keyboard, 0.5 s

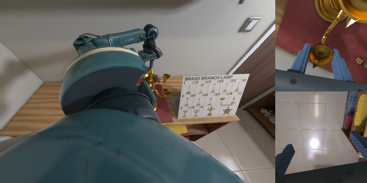R 322 129 -127, 0 100 0, -32 0 95, 110. L 62 355 505, 0 100 -1, -94 0 -35, 40. Base. Head 72 49. Camera 618, 0 75 66, 100 0 0

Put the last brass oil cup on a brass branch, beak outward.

L> f7 x10
